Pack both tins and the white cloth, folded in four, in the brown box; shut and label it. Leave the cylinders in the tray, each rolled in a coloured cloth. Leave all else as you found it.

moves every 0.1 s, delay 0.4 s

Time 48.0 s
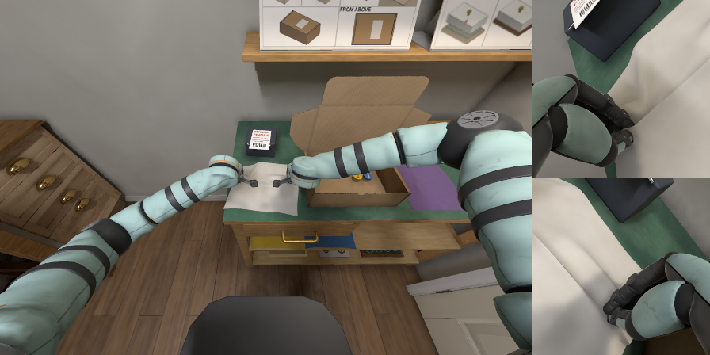C553 R523633347499600501498499600000t511540603i518545605m503546605e582548303 L476633347501600501500501400000t511458600i518451605m503452604e414598282 E500543

R501500498t502490500i499502499m500502499
R501498498t502489500
R501495498501501499500t502487500i499503500m501505499
R500493498t501485500i500505500m501506500
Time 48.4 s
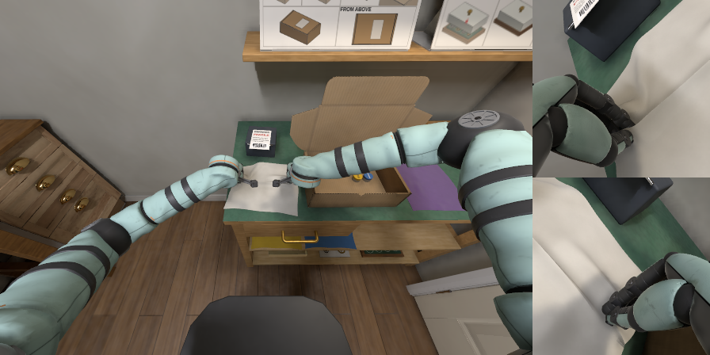C553 R522633347499600501498499600000t511540604i519544606m503544606e582548302 L476633347501600501500501400000t511458600i518451605m503452604e414598282 E500543

R499494498t500494500i500505500m500506500
R499496499501500500500t499496501i500507500m500506501
R500497500t499498501i500506500m500506500
R500497499t499496500i500507500m500507500
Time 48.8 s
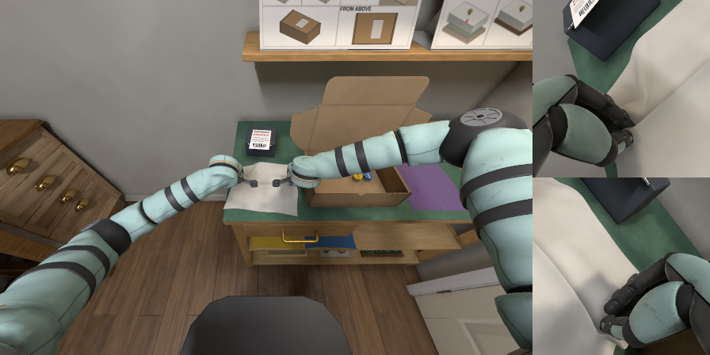C553 R523632347500600502499498600007t513528604i518547606m504548605e582546302 L476633347500600501501501400000t511458600i518451605m503452604e414598281 E500543

R500497499501500500500t500496500i500505500
Rt500491500i500509500m500509500
R499498499t500488500i500512500m500512500
hold
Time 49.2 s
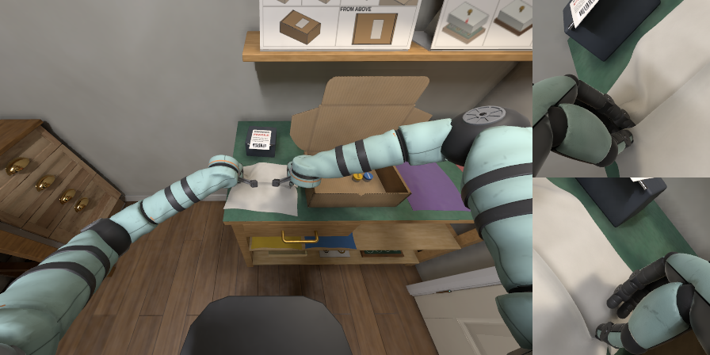C553 R523631347500600502499498600019t513523605i518555605m504555605e582546302 L476633347500600501500501400000t511458600i518451605m503452604e414598281 E500543

hold
R500499499
hold
hold
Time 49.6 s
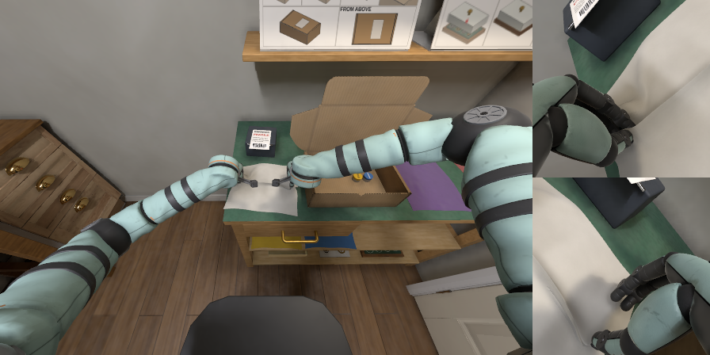C553 R522630347500600503499497600041t513513605i518566606m503567605e582546302 L476633347500600501500501400000t511458600i518451605m503452604e414598281 E500543

hold
hold
R501499499
hold
R500499499
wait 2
R500499496
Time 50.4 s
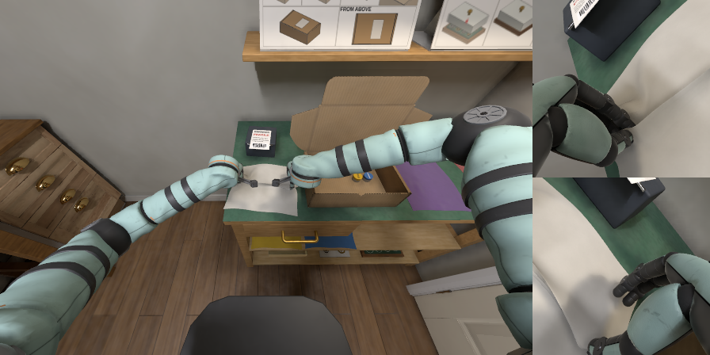C553 R523630347500600503499497600046t513510604i518568605m503569605e582546302 L476633347500600501500501400000t511458600i518451605m503452604e414598281 E500543

R499500494
R499501492
R500502491501500500500
R500503492
R500503493
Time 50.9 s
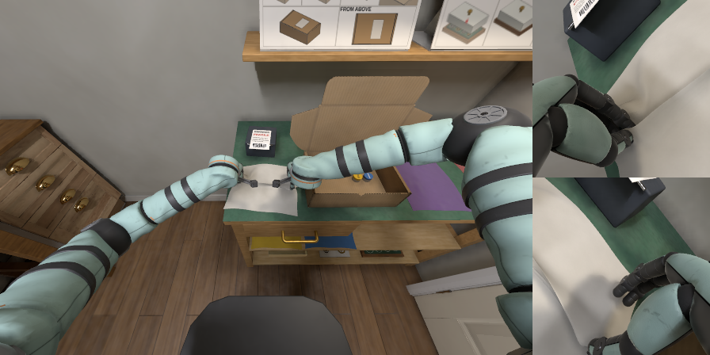C553 R523631346500600503499497600046t513510604i518568605m503569605e582546302 L476633347500600501500501400000t511458600i518451605m503452604e414598281 E500543

R500503496
R500503498
hold
hold
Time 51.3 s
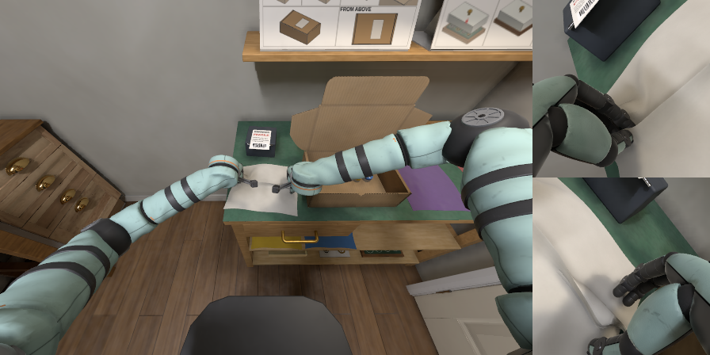C553 R523632343500600504499496600046t513510604i518568605m503569605e583547302 L476633347500600501500501400000t511458600i518451605m503452604e414598281 E500543

Rt501499500
hold
hold
R500502499t501499501
hold
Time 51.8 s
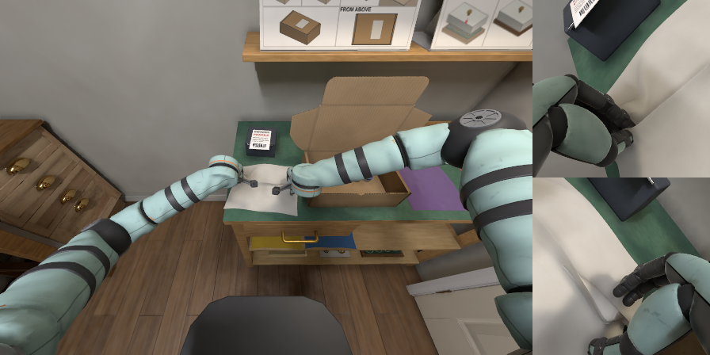C553 R522633342500600504499496600046t512510604i518568605m503569605e583547302 L476633347500600501500501400000t511458600i518451605m503452604e414598282 E500543

hold
Rt502498500
Rt502498500
R500501499t502499500i500499500
R500501499t501502500i500498500m500499500
Rt501507500i500495500m500498500
R500502499t501501500i500499500m500499500
Rt501508499i500495499m500497499
Rt501502500i499500500m500497500
Rt501507500i500495500m500498500
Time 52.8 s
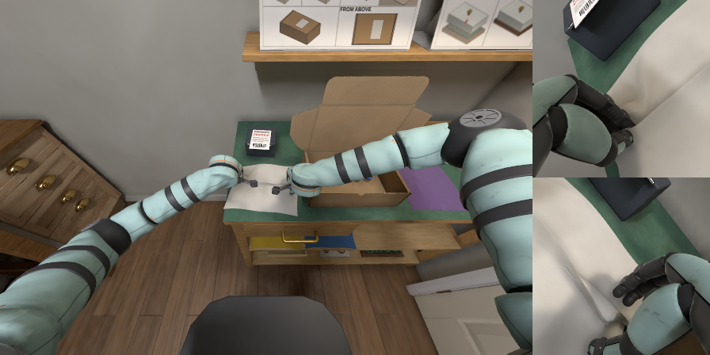C553 R522633342500600503499497600044t512511604i518567605m503568605e582547302 L476633347500600501501501400000t511458600i518451605m503452604e414598282 E500543

Rt502513499i500493499m500497500
Rt501502500i500499500m500500501
Rt502510499i500496499m500497500
Rt502513498i500496499m500496499
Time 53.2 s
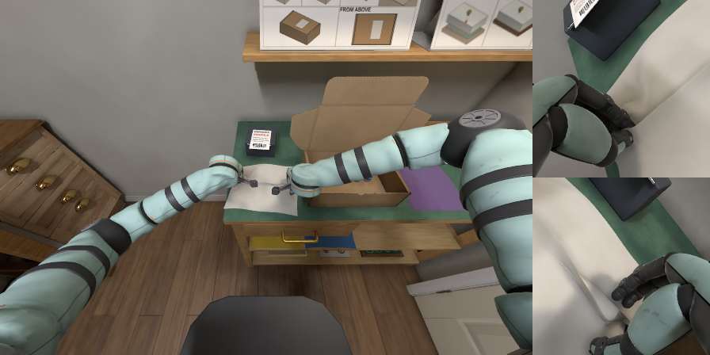C553 R522633342500600503499497600040t512512604i518564605m503565605e582547303 L476633347500600501501501400000t511458600i518451605m503452604e414598282 E500543

Rt502520496i500491498m500493498
Rt503523495i499490498m500493498
Rt502521495i499491498m500494499
Ri500493499m500495500
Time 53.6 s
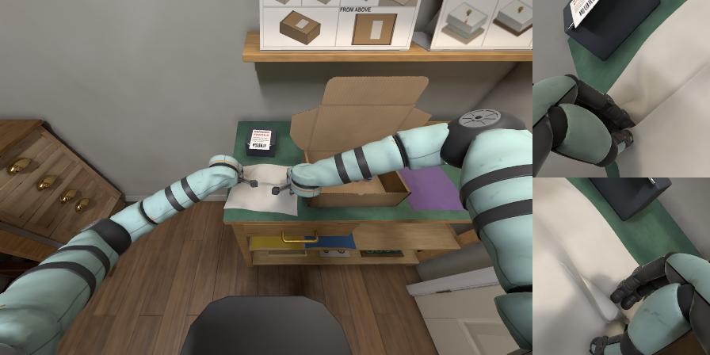C553 R522633342500600503499497600035t511513604i518558604m504563605e582547303 L476633347500600501501501400000t511458600i518452605m503452604e414598282 E500543

R501500499t500503500i500497500
R501501499t500496503i500500501
Rt499494503m500498501
Rt500494502i500501501
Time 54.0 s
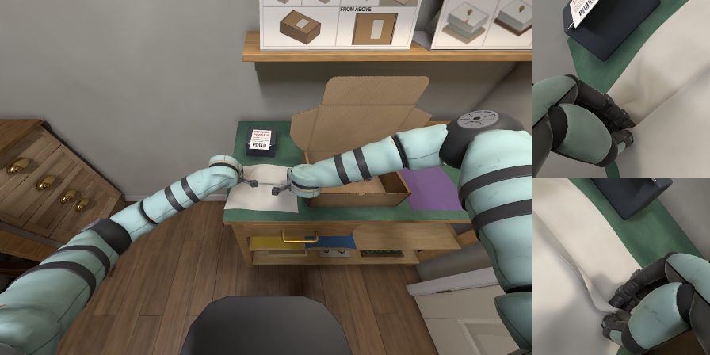C553 R522634342500600504499496600004t514535600i517549603m504556603e582548302 L476633347500600501500501400000t511458600i518452605m503452604e414598281 E500543

Rt499494502i500502501
R500502498t499494502
Rt499494502i500503501m500500501
Rt499492502i501505501m500501501
Rt499490502i501508501m500503501
Rt499489502
Rt499488502i500507501m500503501
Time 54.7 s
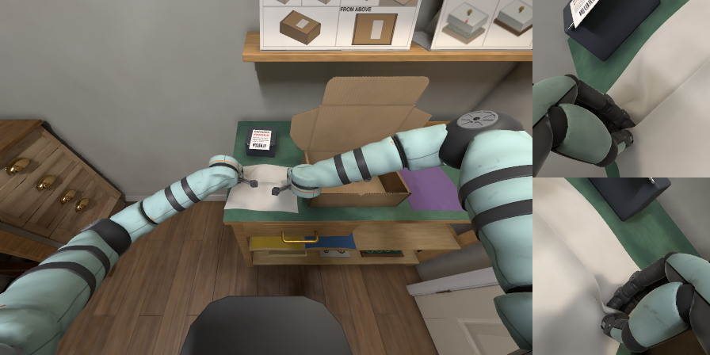C553 R522634343500600505499495600007t513532602i517549604m504554604e582548302 L476633347500600501500501400000t511458600i518452605m503452604e414598282 E500543

Rt500489503m500502501
Rt500495502i500502501m500501501
R501502499t500500501i500498500m500499500
Rt501504499i500495499m500498499
hold
